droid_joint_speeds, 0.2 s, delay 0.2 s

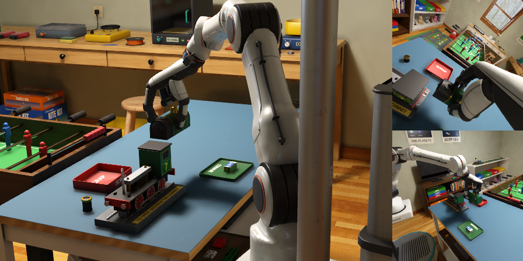R joints 44 33 72 17 67 -86, 642 -392 957, -1 1 -100, 99 16 -1, 48, tips 21 29 177, 34 98 178, 9 98 178, -15 61 79, -31 60 72. Torso joints 423. Base. Camera -428 1000 1482, 55 -78 -30, -83 -56 -3

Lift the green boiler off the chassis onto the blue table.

[0.02, 0.28, 0.10, 0.31, -0.35, -0.23, 0.76, 0.000, 0.000, 0.000, 0.000, 0.000, 0.000, 0.000, 0.000, 0.000, 0.000, 0.000, 0.000, 0.000, 0.000, 0.000, 0.000, 0.000, 0.000, 0.00]
